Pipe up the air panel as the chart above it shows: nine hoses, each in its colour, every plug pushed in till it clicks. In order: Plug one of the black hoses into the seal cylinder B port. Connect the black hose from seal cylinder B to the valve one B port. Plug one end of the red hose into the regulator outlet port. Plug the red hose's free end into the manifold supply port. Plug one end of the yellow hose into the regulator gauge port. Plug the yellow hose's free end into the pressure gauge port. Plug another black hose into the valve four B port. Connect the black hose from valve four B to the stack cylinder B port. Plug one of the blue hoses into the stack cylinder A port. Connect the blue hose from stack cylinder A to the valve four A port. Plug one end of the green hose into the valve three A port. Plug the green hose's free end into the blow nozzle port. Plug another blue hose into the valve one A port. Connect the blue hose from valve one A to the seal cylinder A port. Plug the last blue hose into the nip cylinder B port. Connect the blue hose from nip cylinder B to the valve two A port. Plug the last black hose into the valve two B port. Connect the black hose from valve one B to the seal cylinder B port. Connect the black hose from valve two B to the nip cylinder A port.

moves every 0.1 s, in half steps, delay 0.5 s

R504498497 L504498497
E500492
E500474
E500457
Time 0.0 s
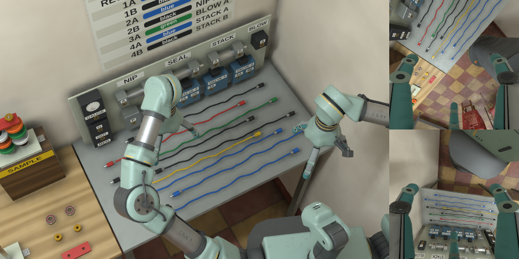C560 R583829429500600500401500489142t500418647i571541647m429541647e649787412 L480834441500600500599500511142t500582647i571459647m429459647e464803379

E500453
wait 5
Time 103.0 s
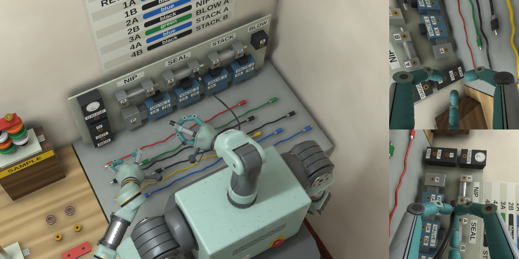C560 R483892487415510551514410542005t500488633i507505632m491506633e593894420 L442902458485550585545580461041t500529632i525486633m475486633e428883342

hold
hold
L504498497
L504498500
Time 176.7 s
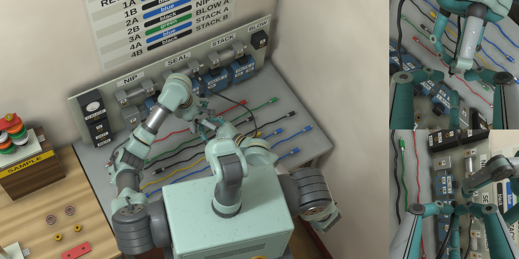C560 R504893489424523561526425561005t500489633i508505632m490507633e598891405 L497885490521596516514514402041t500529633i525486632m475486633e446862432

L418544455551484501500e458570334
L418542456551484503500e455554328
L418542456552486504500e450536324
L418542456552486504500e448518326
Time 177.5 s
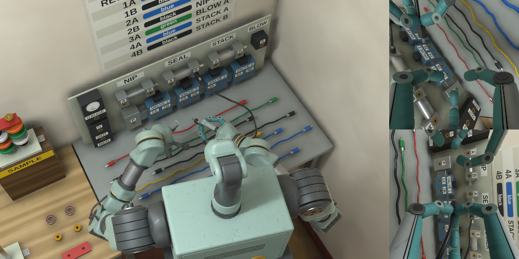C560 R504893489424524561526425561005t500489633i508505632m490507633e598891405 L473895478515577562527557423041t500529633i525486632m475486633e431887392

L470516481524494501500
hold
L495500495
hold
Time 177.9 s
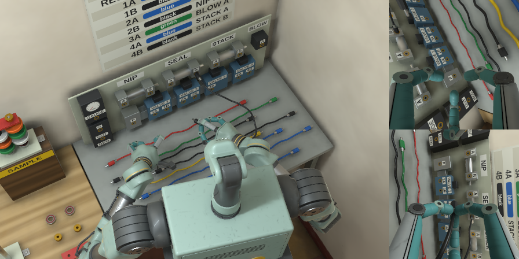C560 R503893489424524561526425561005t500489633i508505632m490507633e598891405 L460901472508557582531577444041t500529633i525486632m475486633e423889365

hold
B500501501
B497506510
B491516527
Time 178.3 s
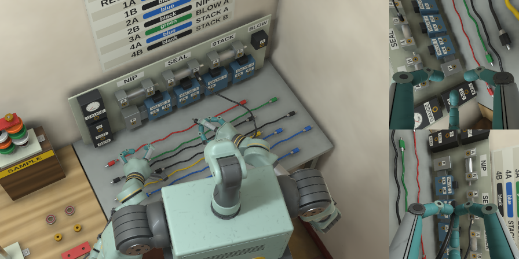C560 R503893489424524561526425561005t500489633i508505632m490507633e598891405 L453905468504543590533585458041t500529633i525486632m475486633e423888351

B484527546
B479536560
B477539565
B477538563
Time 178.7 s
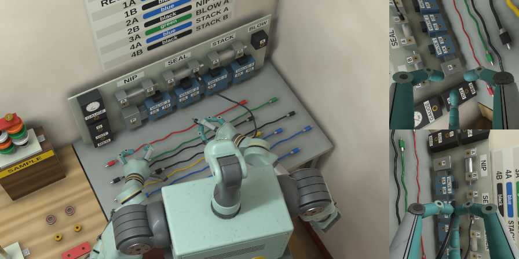C560 R503893489424524561526425561005t500489633i508505632m490507633e597891405 L452905468503542591533585459041t500529633i525486632m475486633e423888351

B481531552
B488521536
B495509516
hold
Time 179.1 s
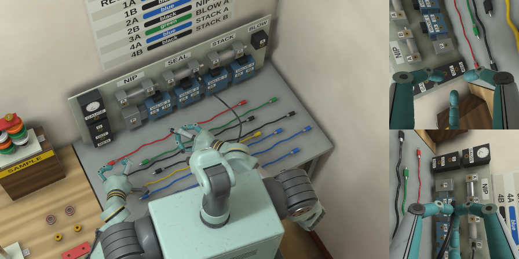C560 R478893478417523550518425564005t500489633i508505632m490507633e585892406 L430905450491543590538585464041t500529633i525486632m475486633e417888333

hold
hold
hold
hold
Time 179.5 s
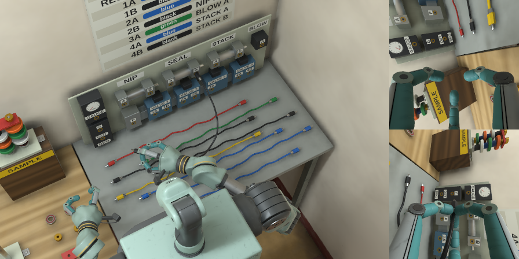C560 R453892460411524539509425565005t500489633i508505632m490507633e568891405 L409905427480542589543585469041t500529633i525486632m475486633e412888308

hold
hold
hold
hold
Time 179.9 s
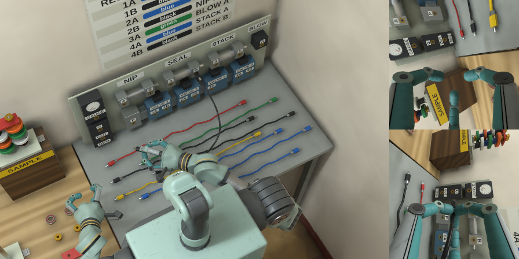C560 R455893463411523539509426566005t500489633i508505632m490507633e567891405 L411905430480543588542585469041t500529633i525486632m475486633e413888308

R508504506499504502500
R515510515500510504500
R527522530501518507500
R536532546502526510500
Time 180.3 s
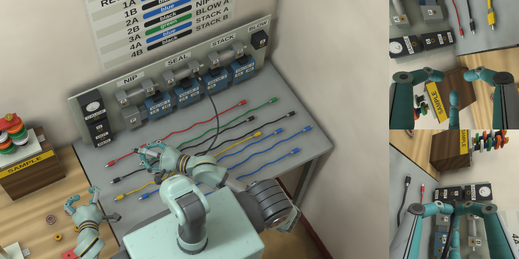C560 R454892461411524539509425566005t500489633i508505632m490507633e567891405 L410905428480542588543585469041t500529633i525486632m475486633e412888307

R549544565500534513500
R558554578501542516500
R567560587500546518500
R569564591500548518500
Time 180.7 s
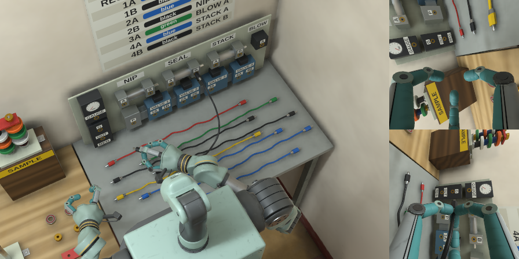C560 R455894463412523541512426566005t500489633i508505632m490507633e567892404 L410905429480542588542585469041t500529633i525486632m475486633e412888307

R571564592500550518500
R568564593500550518500
R560562593501546516500
R549556592501542514500
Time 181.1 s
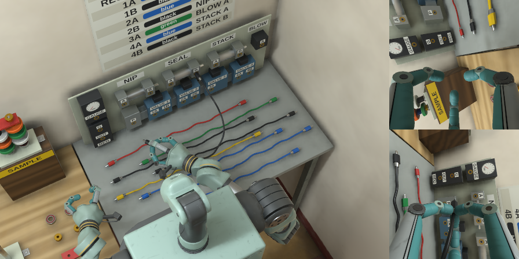C560 R463901474420516557529427562005t500489633i508505632m490507633e565894397 L410905428480542588542585469041t500529633i525486632m475486633e412888307

R534550586501534512500
R518540582500526509500
R501530571499516506500
R490520558500510504500
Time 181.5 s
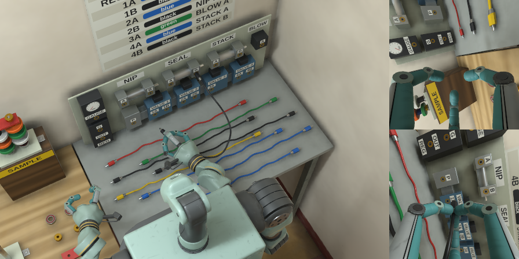C560 R473910488434510574549431553005t500489633i508505632m490507633e557897390 L410905428480542588542585469041t500529633i525486632m475486633e412888307

R486512543
R487506529
R493502517
hold
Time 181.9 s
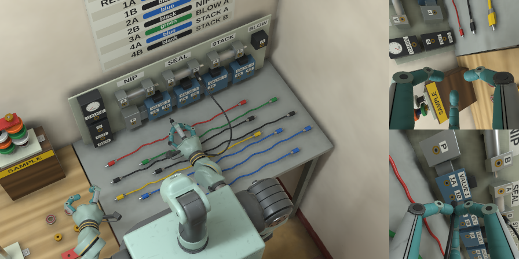C560 R480919503450505586564435541005t500489633i508505632m490507633e545897394 L410905428480542588543585469041t500529633i525486632m475486633e412888307

hold
hold
hold
hold
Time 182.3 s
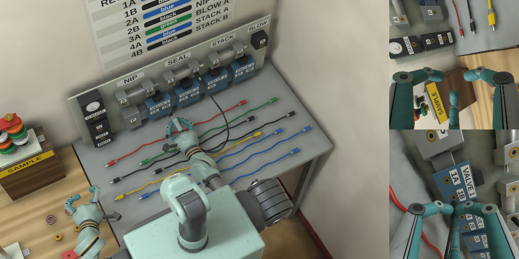C560 R478922512453504588567436538005t500489633i508505632m490507633e539895402 L410905428480542588543585469041t500529633i525486632m475486633e412888307

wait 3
R500496500496500498500
R496494503493502496500
R493494505491502495500
R494496508
R494496508
R497496510
R498496508
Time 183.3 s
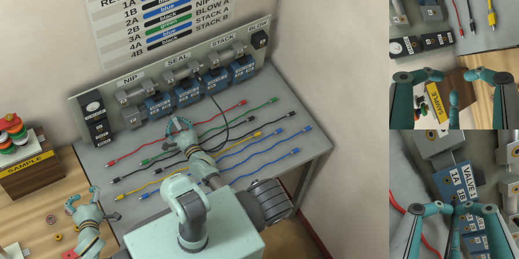C560 R478922513453505588566436538005t500489633i508505632m490507633e539895404 L410905428480542588542585469041t500529633i525486632m475486633e412888307

R498496508
hold
hold
R499496502
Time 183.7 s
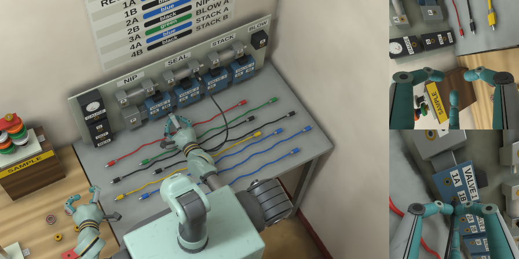C560 R476922514454509588565436540005t500489633i508505632m490507633e536895403 L410905428480542588543585469041t500529633i525486632m475486633e412888307

hold
hold
R497496505
R494494511
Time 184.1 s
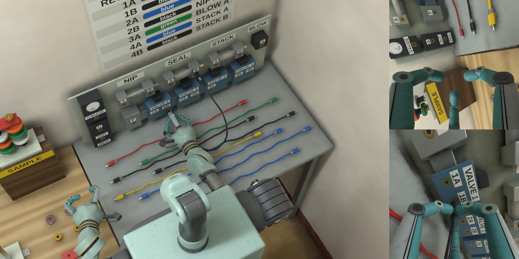C560 R476922515454509588565436540005t500489633i508505632m490507633e536894405 L410905428480542588542585469041t500529633i525486632m475486633e412888307

R492494516
R489492521
R488490527
R488490527
R486488531
R483486532
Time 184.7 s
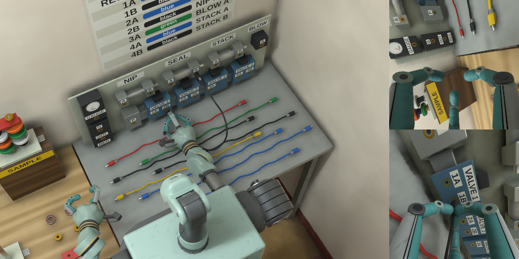C560 R476922515454509588565436540005t500489633i508505632m490507633e535894405 L410905428480542588542585469041t500529633i525486632m475486633e412888307

hold
R489486526
hold
hold
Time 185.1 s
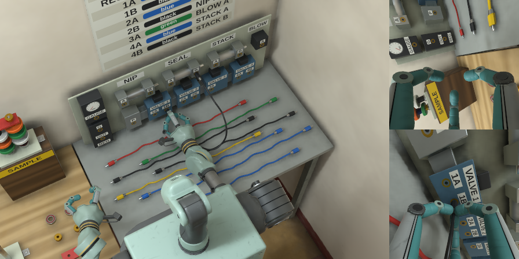C560 R475922517454510588565436541006t500489632i508505632m490507633e534893407 L411905428480542588542585469041t500529633i525486632m475486633e412888307

hold
R497492510
R504496497
R503496495
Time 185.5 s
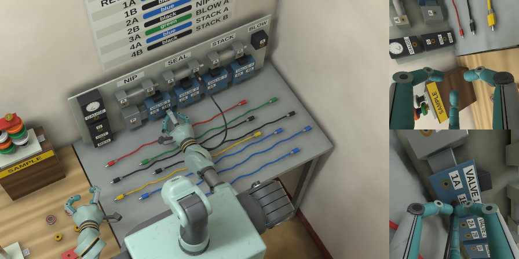C560 R474922518454510588565436541006t500489632i508505631m490506633e533893408 L411905428480542588542585469041t500529633i525486632m475486633e412888308

R503496495m522487480
Rt500509492i488493489m514491487
Rt500495498i504502497m499501495
R502496496t500484500i516509500m487507499
Rt500481502i518511502m484509500
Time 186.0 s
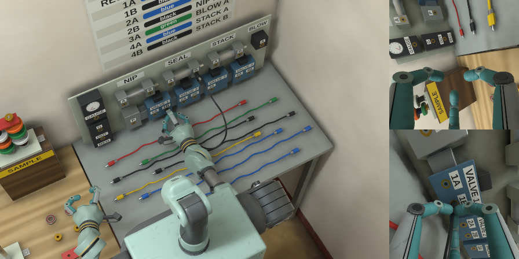C560 R474922518454509588565436541006t500489633i508505632m490506633e534893408 L410905428480542588542585469041t500529633i525486632m475486633e412888308

Rt500485502m485509502
Rt500495500i507504501m493504501
Ri502501500
hold
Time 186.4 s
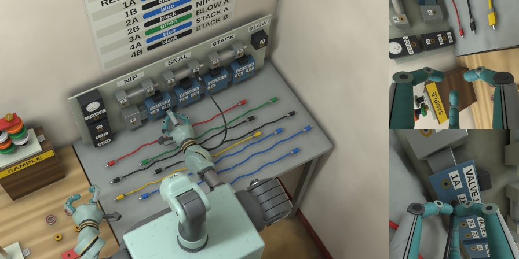C560 R475922518454509589566436540006t500488632i508504631m490506632e534893407 L410905429480542588543585469041t500529633i525486632m475486633e412888307

hold
hold
hold
hold
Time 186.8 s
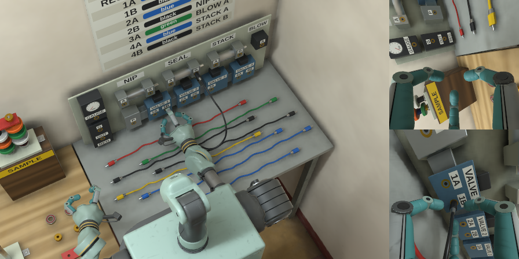C560 R475922517454509588565436540043t500470633i525514633m475515632e534893407 L410905428480542588543585469041t500529633i525486632m475486633e412888307

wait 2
R506496494
R508496489
R514496478
R518494466
R526490451
R535482437498498499500
R547472425496496495500
R553460417492492494500
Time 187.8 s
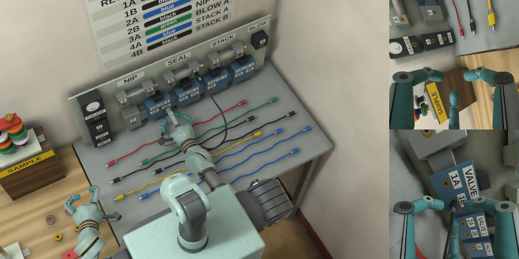C560 R475922517454509588565436540042t500471633i525515632m475515632e535894406 L410905428480542588543585469041t500529633i525486632m475486633e412888307

R557450417490488490500
R558442420486484488500
R559438423482482486500
R558434424481480488500
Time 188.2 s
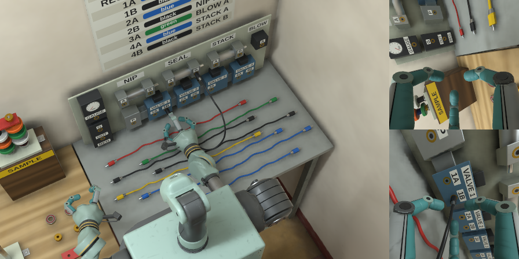C560 R478921510454509588565436541042t500471633i525515632m475515632e538896398 L410905428480542588543585469041t500529633i525486632m475486633e412888307

R558434424481480485500
R558434424481480485500
R557434426481480485500
R555436427482480486500
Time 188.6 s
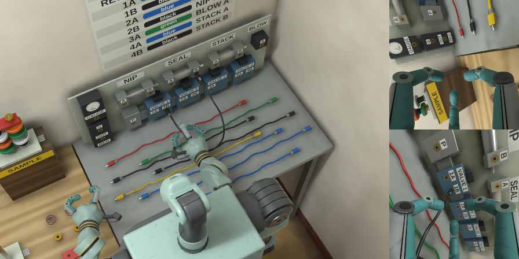C560 R487914497450517585560435548042t500471633i525515632m475515632e548898385 L410905428480542588543585469041t500529633i525486632m475486633e412888307

R551440434484482487500
R545448440485484490500
R536460453487488491500
R525470466490490493500
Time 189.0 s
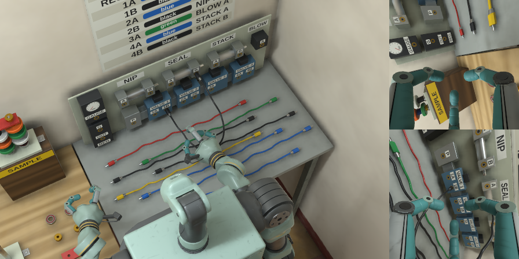C560 R496905485443530577549437560042t500471633i525515632m475515632e562896378 L410905428480542588542585469041t500529633i525486632m475486633e412888307

R513482480
hold
hold
hold
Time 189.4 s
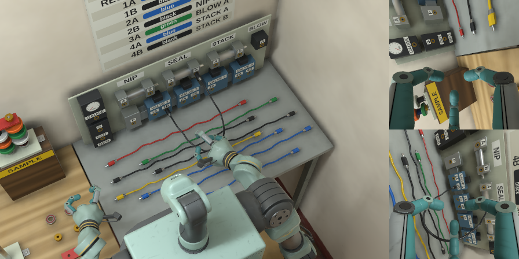C560 R504896474439541567538440571042t500471633i525515632m475515632e577892378 L410905428480542588542585469041t500529633i525486632m475486633e412888307

L503500504496500500500
L502502513489500499500
L506508528481500497500
L507512542471500496500
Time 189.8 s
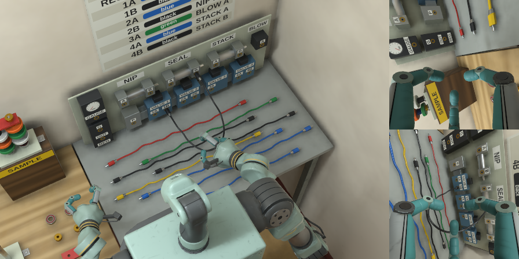C560 R507892469437546563533442575042t500471633i525515632m475515632e584889380 L410905429480542588542585469041t500529633i525486632m475486633e412888307

L512518558463502494500
L513520570454502494500
L514524575450504492500
L515522578447502492500
L515522578447504492500
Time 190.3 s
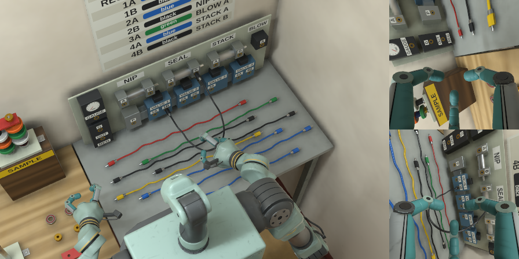C560 R507892469437546563533442575042t500471633i525515632m475515632e584889380 L411906430480546586543583465041t500529633i525486632m475486633e411888311

L515522578447502492500
L514524580447502492500
L514526580447502492500
L516532585449504493500
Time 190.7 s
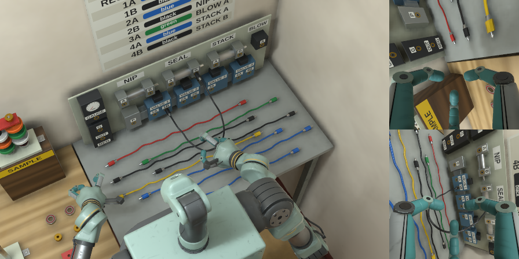C560 R507892469437546563533442575042t500471633i525515632m475515632e584889380 L412910440483565574545572447041t500529633i525486632m475486633e410890330

L517538588451504494500
L516544585457502495500
L513544577464500495500
L510538562472500497500
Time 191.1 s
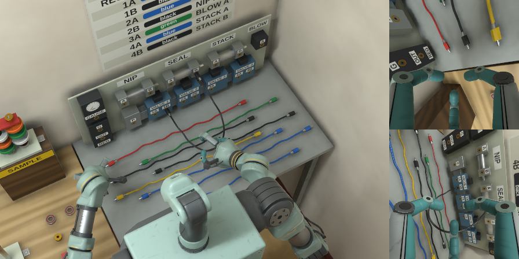C560 R507892470437546563533442575042t500471633i525515632m475515632e584889380 L415915453487584552547552429041t500529633i525486632m475486633e414887356

L508530545481500497500
L503518524
L500508509496500500500
hold
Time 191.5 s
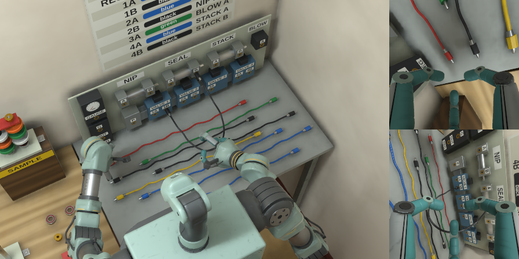C560 R507892470437546563533442575042t500471633i525515632m475515632e584889379 L417921467491596527547528417041t500529633i525486632m475486633e420876381

hold
hold
hold
Rt500506500i496498500m504498500 L500508496501498498500
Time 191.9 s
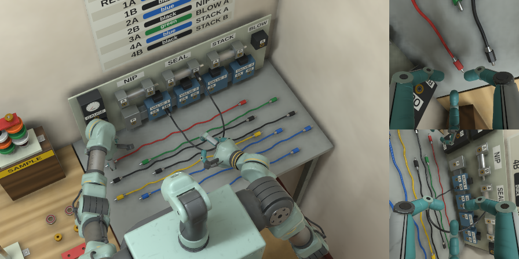C560 R507892470437546563533442575042t500471633i525515632m475515632e584889379 L419927476493599514548516414041t500529633i525486632m475486633e425863396

L501518494501494498500
Ri496498500m504498500 L502534492501490498500
Rt500499500i499499500m500499500 L502542492501488498500
Rt500501498i496498498m503498498 L502544492501490498500
Rt500501500i499499500m502499500 L501538494501492498500
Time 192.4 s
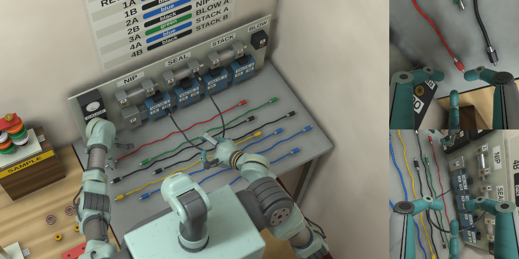C560 R507892469437546563533442575042t500471633i525515632m475515632e584889379 L419928476492599514548516413041t500529633i525486632m475486633e425862398

Rt500502499i496498498m504498498 L500526496
Rt500505498i492495496m508496496 L500516496t500496500i497502500m504502500
Rt500501500i499499500m501499500 L500508496t500488500i490506500m510506500
Rt500499501i502501502m498501502 L501504494t500488500i490506500m511506500
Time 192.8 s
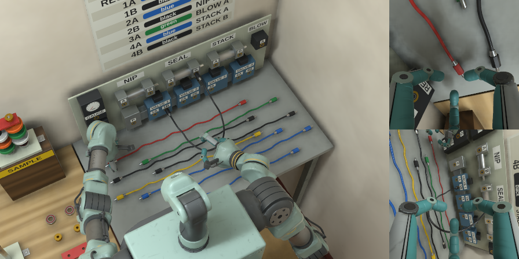C560 R507892470437546563533442575033t500476633i521513632m478513632e584889379 L419933476493599514551515416041t500529633i525486632m475486633e427862398

L502500492t500490500i490506500m511506500
Ri503502502 L504500488t500492500i491505500
L505500487t500505500i501500500m505503500
L505502487t500502498i499502498m501501499
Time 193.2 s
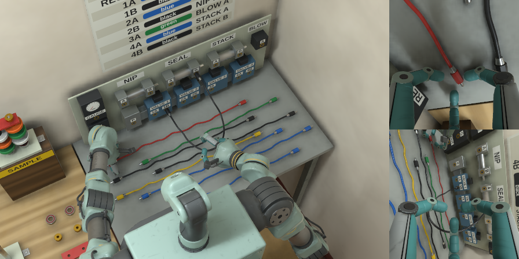C560 R507892470437546563533442575026t500478631i517510631m482510630e584889379 L419938475493599514554515417040t500528633i524486632m475486633e428861399

L504504488t500498496i495505495m505504495
L503502490t500492495i489507492m509506492
Lt500490495i487508491m511507491
Li490507494
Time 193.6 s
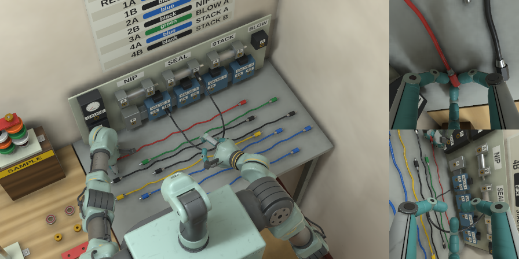C560 R507892470437546563533442575028t500477632i519511632m481511632e584889379 L420939475493599514554515417017t500516634i515490634m487492633e428862399

Lt500494498i496505498m505505497
hold
Lt500494497i497506497m505506497
Lt500493496i495507495m506507495
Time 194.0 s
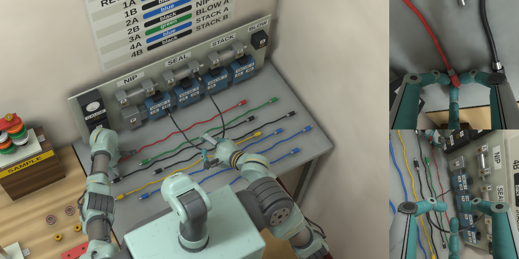C560 R507892469437546563533442575029t500477632i519511633m480511632e584889379 L421940474493599514554515417014t500518632i512492631m489493631e428863397

L500492496t500492495i494508494m507508493
L500482496t500491495m508508493
L501466494502500501500t500493496i496508496m506507495
L502450492504502502500t500494497i498507497m504506497
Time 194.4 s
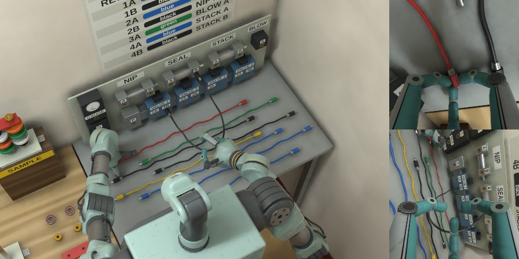C560 R507892470437546563533442575029t500477632i519511633m480511632e584889379 L421940474493599514554515417011t500517632i509492631m491493631e428864397

L507436490508502502500m503506497e480526469
L513426484513504505500t500493496e479536459
L517422480521506507500
L524420472528508511500i497507496
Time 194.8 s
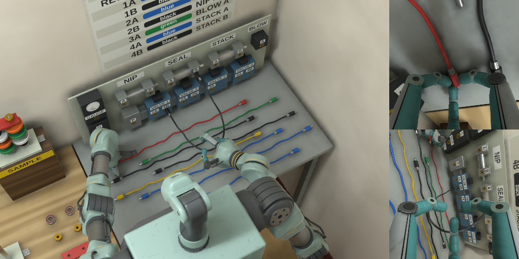C560 R507892470437546563533442575029t500477632i519511633m480511632e584889379 L421939474493599513554515417011t500517632i509492631m491493631e428864397

L529424468536510512500t500491494i496507495m505507495
L535426464542512515500i494508494m506508494
L538428463546512515500t500490494
L540430462548514516500t500490494i494509494
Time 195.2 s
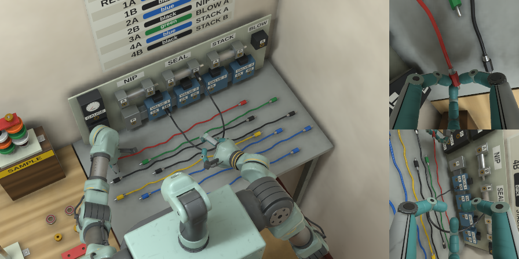C560 R507892470437546563533442575029t500477632i519511633m480511632e584889379 L422929472491598518553520418011t500518632i510492631m491494631e425868392

L541434465546514515500m505508495
L542438468543518514500
L546446477538522509500
L549454485533528506500
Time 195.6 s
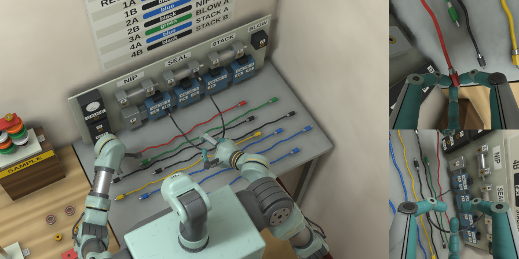C560 R507892469437546563533442575029t500477632i519511633m480511632e584889379 L426917468486592538546540421011t500517632i510493631m492494631e423878380

L556466496526536502500t500492494i497507495m503507496e463496476
L560476507519540499500t500493496i499506497m501506498e457486491
L562484515514546496500t500493495
L566488521510550494500t500491494
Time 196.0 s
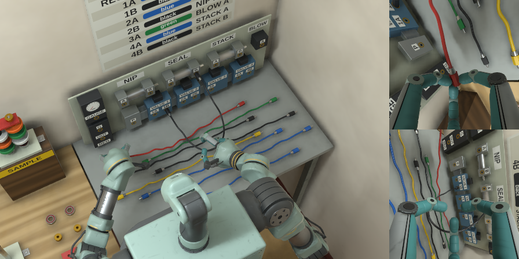C560 R507892469437546563533442575029t500477632i519511633m480511632e584889380 L433907464483578560536562430011t500517632i510493631m492494631e422885367

L567490522508552493500
L567492522506552492500i498506497m502507497
L565492523506550492500t500490494i497507496
L562492524506548494500m503508497
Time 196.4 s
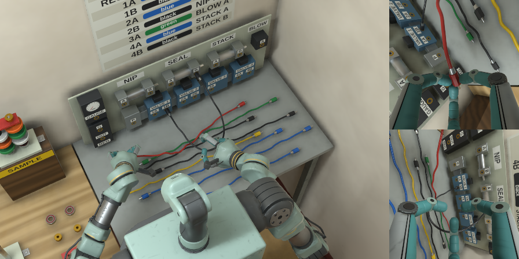C560 R507892469437546563533442575029t500477632i519511633m480511632e584889380 L442901464495568573522572434011t500518632i510493631m491494631e417886362

L555492520506544494500i496508495m504508496
L548492516505536496500
L535494512505528496500m503508496
L526494507502520496500
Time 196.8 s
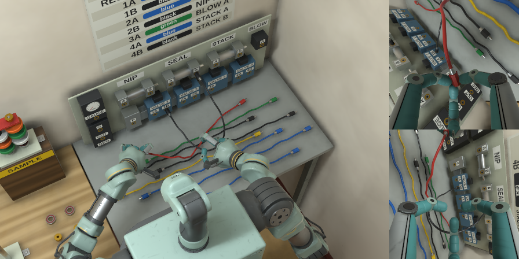C560 R507892470437546563533442575029t500477632i519511633m480511632e584889380 L454900468518565574505575434011t500518632i510493631m491494631e410881365

hold
L507496499501506498500
hold
hold
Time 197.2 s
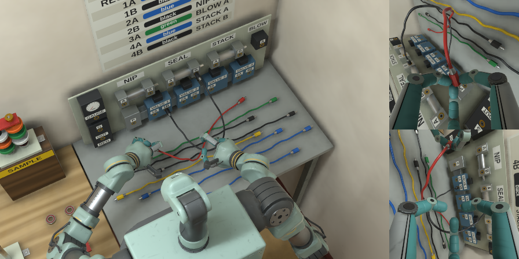C560 R507892470437546563533442575029t500477632i519511633m480511632e584889379 L462899471535562570493576436011t500518632i510493631m491494631e407876370

Li497508496
hold
hold
hold
